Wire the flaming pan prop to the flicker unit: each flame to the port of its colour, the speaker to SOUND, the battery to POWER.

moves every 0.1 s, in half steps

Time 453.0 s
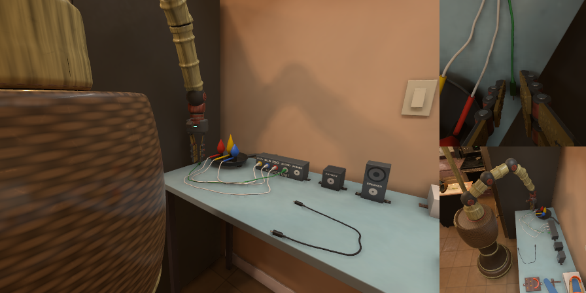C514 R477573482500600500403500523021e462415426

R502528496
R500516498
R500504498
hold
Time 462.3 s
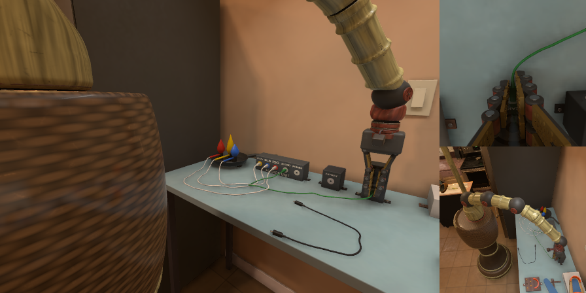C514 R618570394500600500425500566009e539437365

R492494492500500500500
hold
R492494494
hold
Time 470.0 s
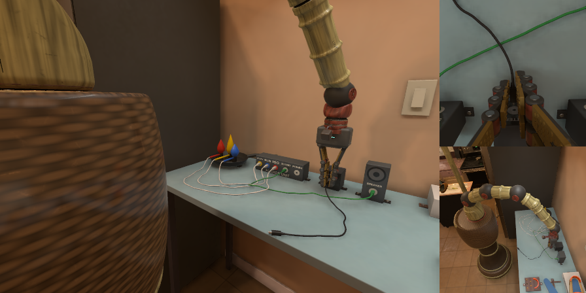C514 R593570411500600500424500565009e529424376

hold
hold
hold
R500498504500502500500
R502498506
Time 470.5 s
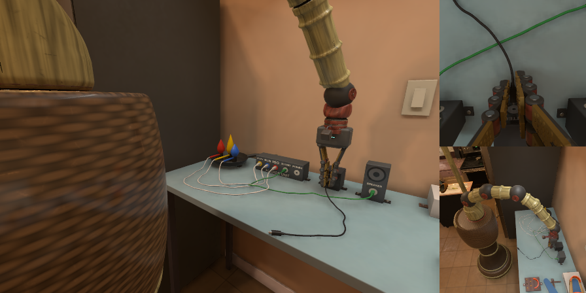C514 R593570411500600500425500566009e529424377

R502498506
R502496506
R502496506
R504496506
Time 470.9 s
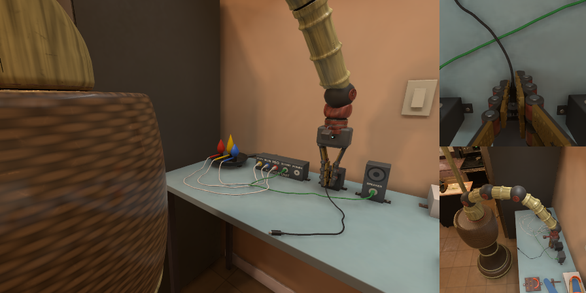C514 R594571413500600500425500566009e529426377

R506494506
R508492510502500498500
R511492515504500496500
R515490519
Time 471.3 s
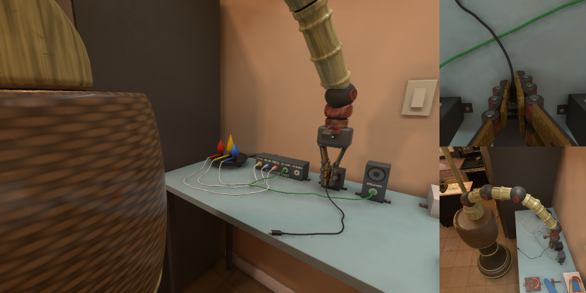C514 R595571413499600500425500566009e530427378

R519488523506500494500
R521488523
R521486523506500492500
hold
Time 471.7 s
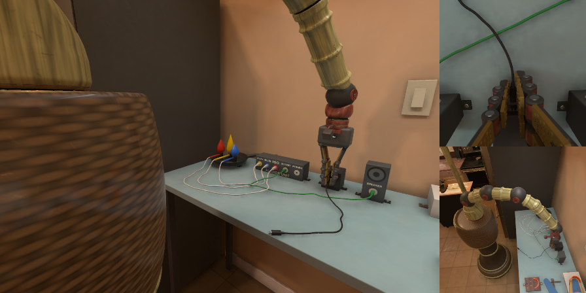C514 R596571414499600500425500566009e530428378

R511488513504500494500
R504490504504500496500
R498492498502500498500
R494494494
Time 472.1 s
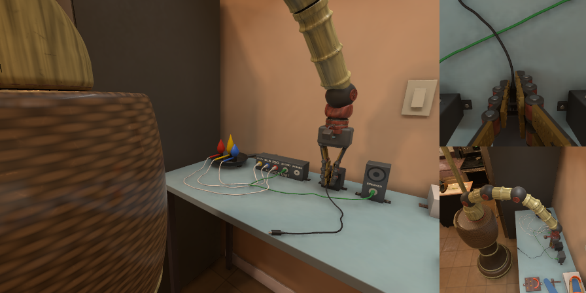C514 R596571414500600500425500566009e530427378

R492494494500500500500
hold
R492494494
hold
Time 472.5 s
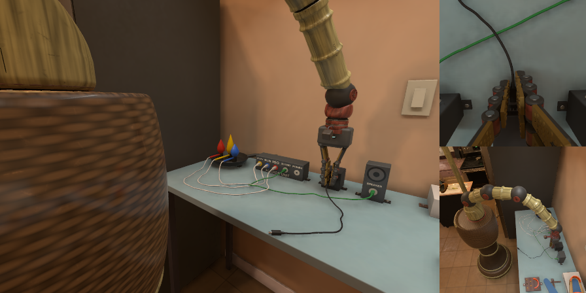C514 R596571414500600500425500566009e530426378

hold
R492494494498500500512
hold
hold
hold
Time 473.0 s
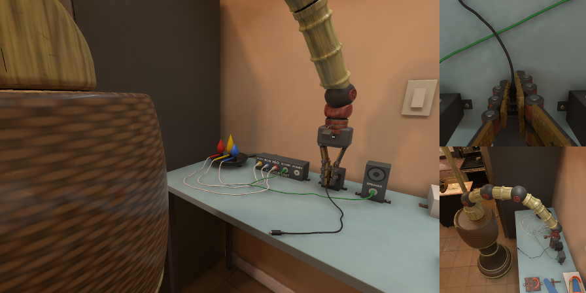C514 R595571414500600500425500566010e529426378

hold
hold
hold
hold
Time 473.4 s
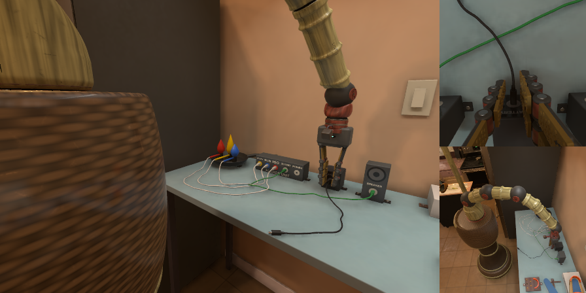C514 R595570413500600500425500566021e529426377

R498498500
hold
hold
R494486496
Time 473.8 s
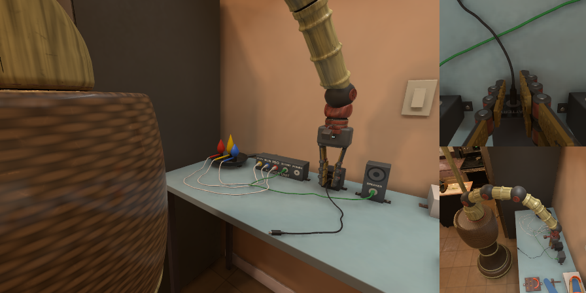C514 R595570413500600500425500566021e529426378

R490478490
R481470479502494500500
R467470467500484500500
R456478454500464500500
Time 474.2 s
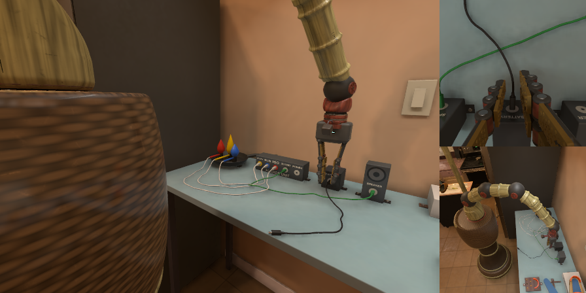C514 R590565408500600500420500560021e528419375

R446490448500442500500
R444496443500426500500
R444496443498418500500
R445496441498414500500
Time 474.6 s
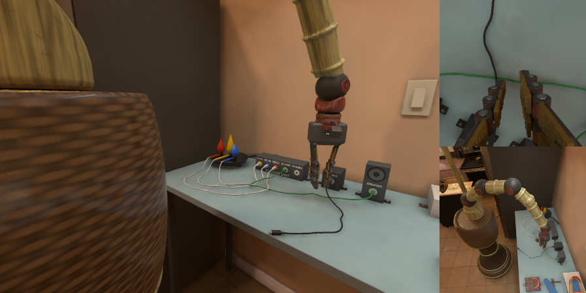C514 R579565397501600500400501509021e525410371

R444498443500412500500
R444496443500412502500
R444496443498412502500
R444496443498412500500
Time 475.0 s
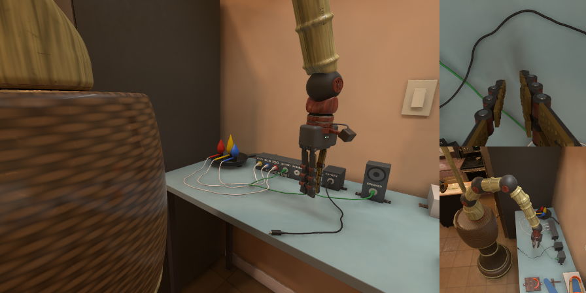C514 R567565385500600500415500448021e523403365

R444498443498412500500
R444496443500412500500
R444496443500412500500
R443498441500420500500
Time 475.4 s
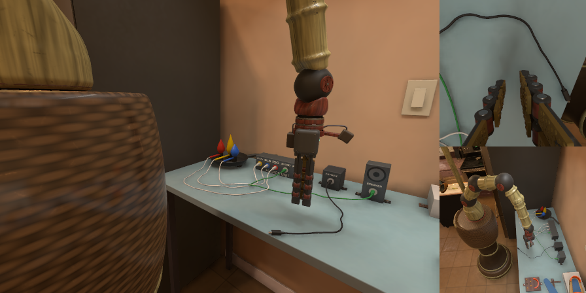C514 R556565373500600501462501407021e521398360

R445498441498432500500
R444502443498454500500
R448504448498476500500
R454508454500492502500
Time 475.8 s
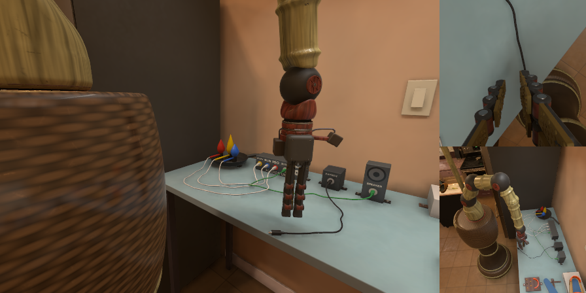C514 R545566362501600500490500400021e519396355

R462510462500498502500
R475510473
R483506485
R490502494
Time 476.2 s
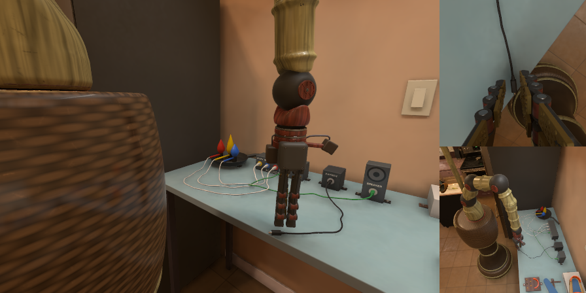C514 R540569357500600500490500400021e520397352

hold
R498496498
R498496498
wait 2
R498506500500498500500
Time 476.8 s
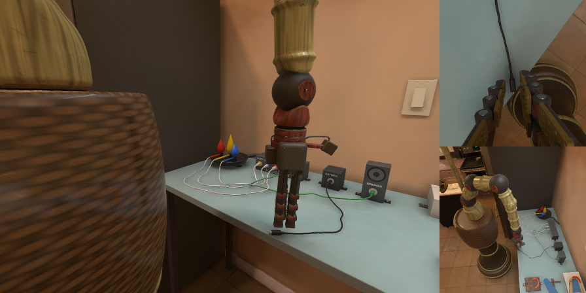C514 R540569357500600500490500400021e520397351

R498516500500494500500
R498528500500492500500
R498532500500492498500
R498526500
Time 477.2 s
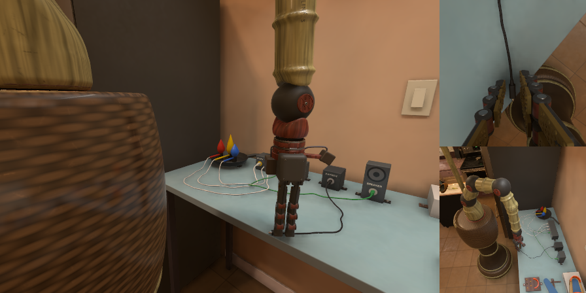C514 R540575357500600500496500400021e523402352

R498514500
R498504500
hold
hold
hold
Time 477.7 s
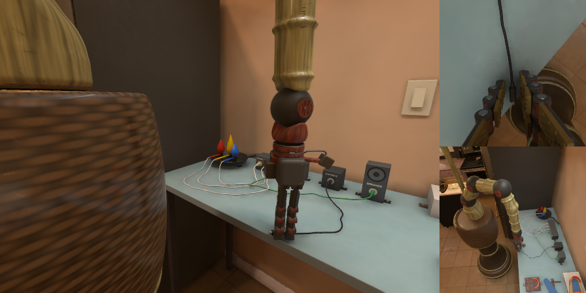C514 R540577357500600500496500400021e524404353

R498498500500500500479
Re522500507
hold
hold
hold
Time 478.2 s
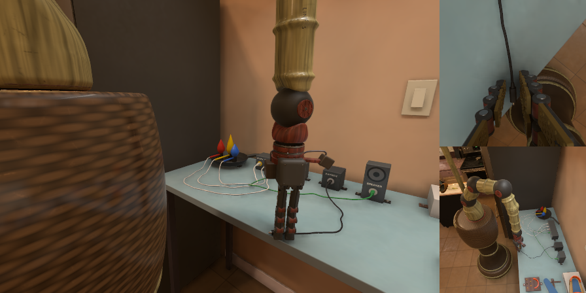C514 R540577357500600500496500400018e525404353

hold
hold
hold
hold
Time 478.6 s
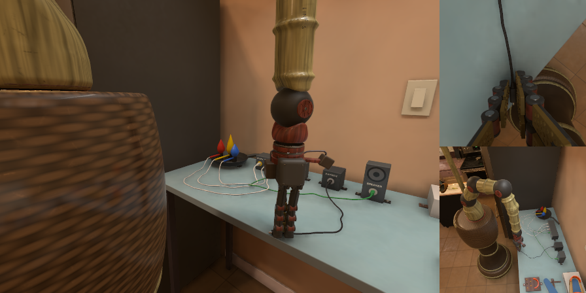C514 R540577357500600500496500400009e525404353

hold
hold
hold
R498488502
R500476504
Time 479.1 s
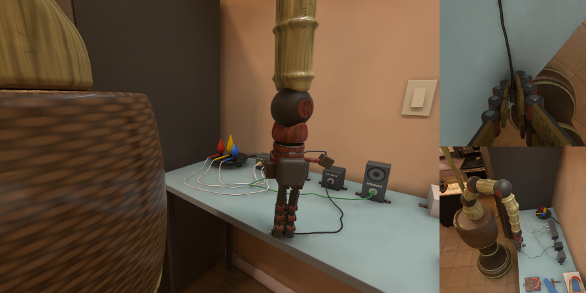C514 R540576358500600500496500400009e524404353

R503460512
R505450520
R510452538500508502500
R518462555500518502500
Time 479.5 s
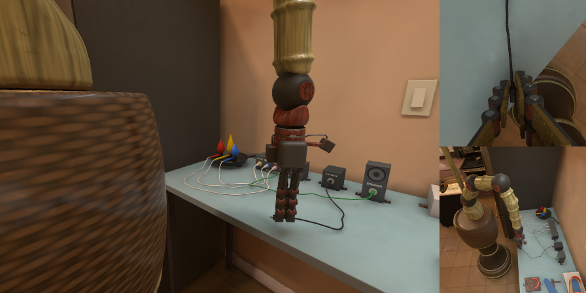C514 R542568362500600500494500400009e520396355

R523478567500538500500
R525490571502558500500
R523496571502574500500
R523496569502582500500
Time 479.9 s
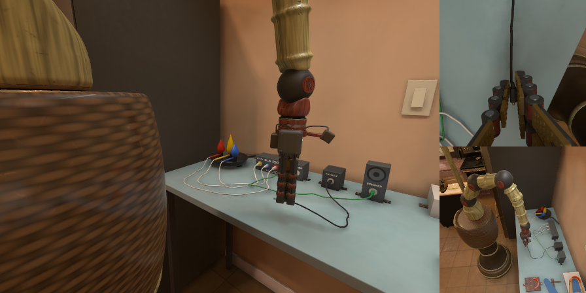C514 R547565377499600500457499410009e518397363

R523496569500584498500
R525496571500584498500
R525496571502584500500
R525496571502586500500
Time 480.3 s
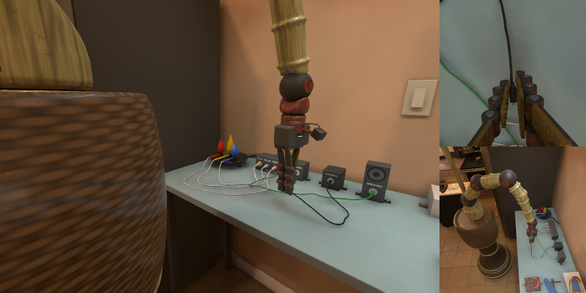C514 R553565392500600500413499451009e517400371

R523496569502586500500
R523496571500584498500
R525496571500584498500
R523496571500584498500
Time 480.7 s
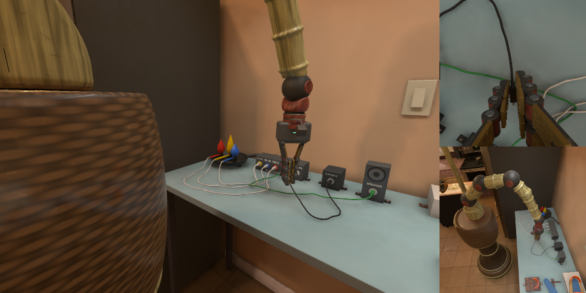C514 R559565407500600499401500511009e516404379

R525496571502582500500
R523496569502574500500
R525500567502556498500
R525506563502536498500
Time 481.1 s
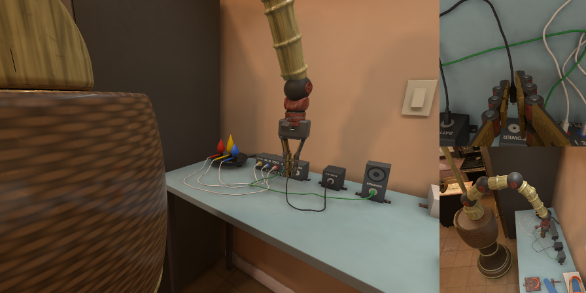C514 R565566422500600499419500559009e516411385

R524514549502518500500
R520516537
R513514523
R509508512500500498500
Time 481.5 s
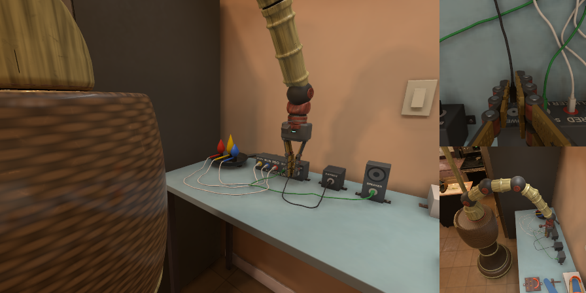C514 R570570430499600500424499565009e517418389

R504502504
hold
hold
hold
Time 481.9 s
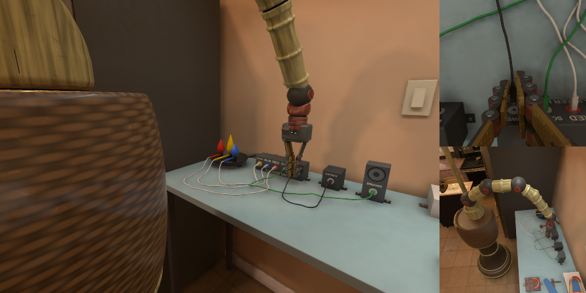C514 R571570431500600500424500565009e518420390

hold
R500498504
R504498506
R504498508
R504496506
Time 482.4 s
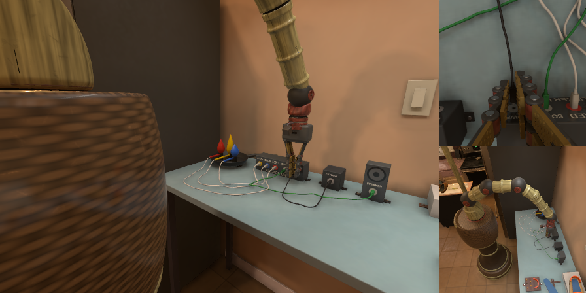C514 R572571432500600500424500565009e518421390

R502494504
R502494504
R506494508502500498500
R507494512
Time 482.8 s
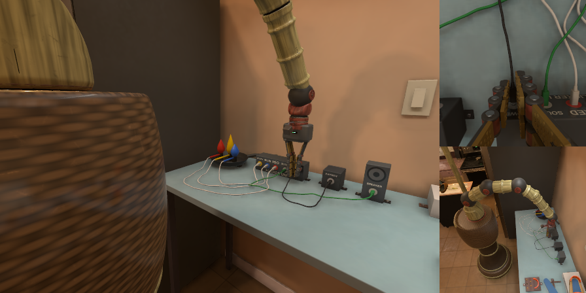C514 R572571433499600499424500565009e518422390

R511492515504500496500
R515490519
R519488523506500494500
R521488525
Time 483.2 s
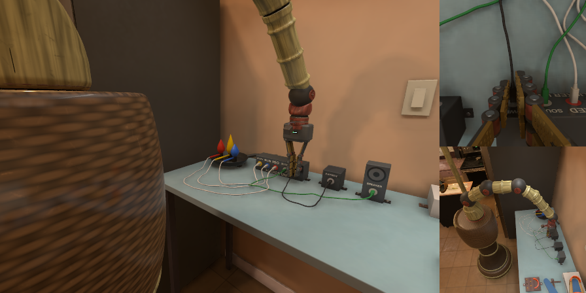C514 R573571434499600500424500565009e518423391

R521488525508500492500
R517488519
R511490513504500494500
R506490504502500496500
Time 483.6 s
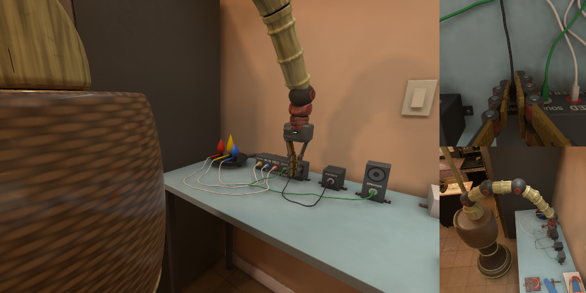C514 R573571434500600500424500565009e518424391

R500492498502500498500
R494494494500500500500
R494496494
Re506500506
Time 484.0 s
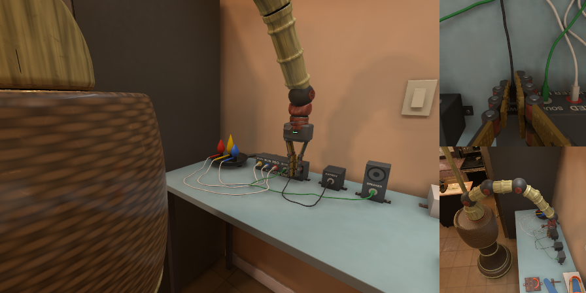C514 R573571434500600500424500565009e518422391

R494496494
hold
hold
R494496494500502500512
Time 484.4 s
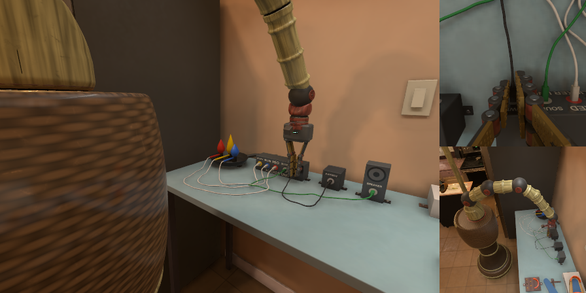C514 R573571434500600500424500565009e518421391

hold
hold
hold
hold
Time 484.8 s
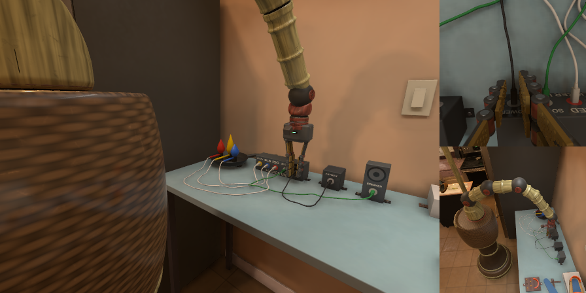C514 R573570433500600500425500566021e518421390

R498496500
hold
hold
hold
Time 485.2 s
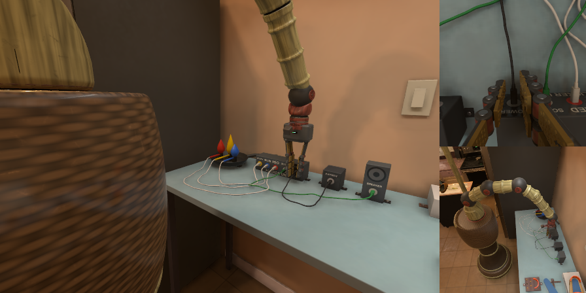C514 R573571433500600500425500566021e518421391

R494488496
R492478494
R489464487502500496500
R485454483506500490500
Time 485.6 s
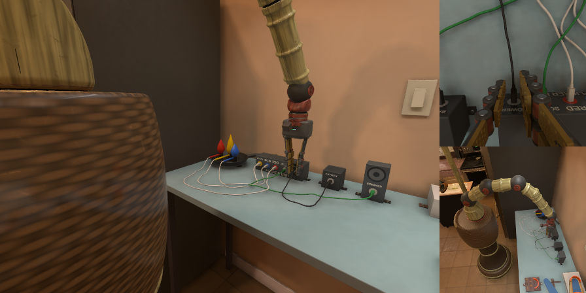C514 R571566432502600501425501566021e517417390

R481446479517500479500
R479444477525500469500
R483452479523500471500
R489464485517500477500
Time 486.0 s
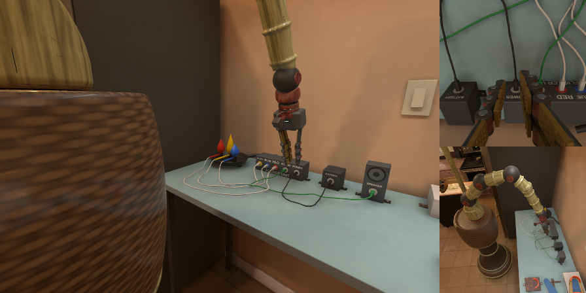C514 R568556427522596516425506566021e510400383

R490474492515500483500
R488474495515498485500
R489468487515498483500
R487464481515500479500
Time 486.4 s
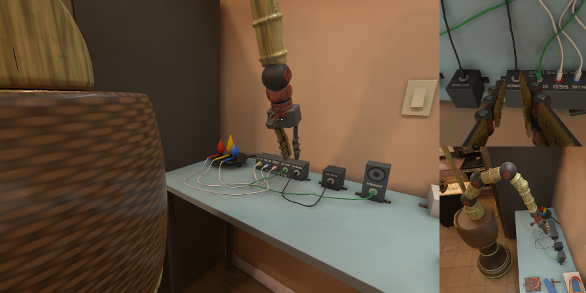C514 R566551426534590527426508567021e507394380

R487466481513502483500
R491474488506500490500
R496486496
R498494498
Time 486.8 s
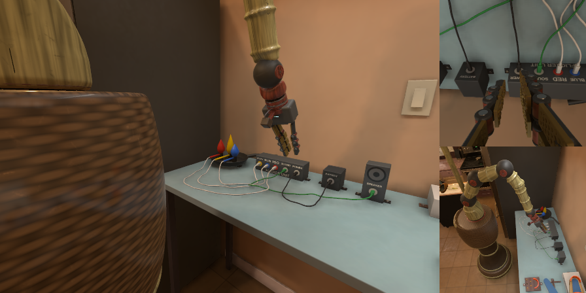C514 R565546424540587530427510567021e504390378

hold
hold
hold
hold
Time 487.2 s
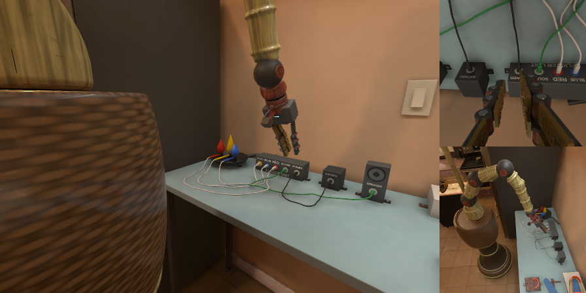C514 R565546424540587530427510567021e504390377

hold
hold
hold
hold
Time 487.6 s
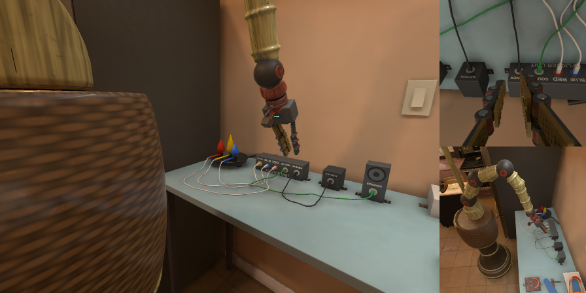C514 R565546424540587530427510567021e504390377

hold
hold
hold
hold
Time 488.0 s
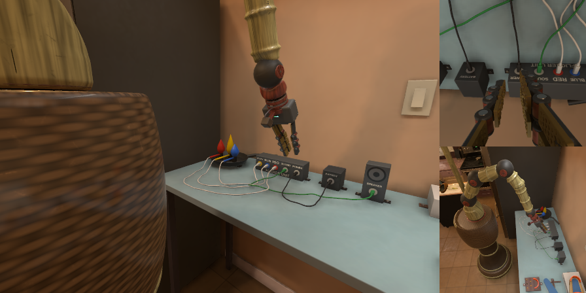C514 R565546424540587530427510567021e504390377

done
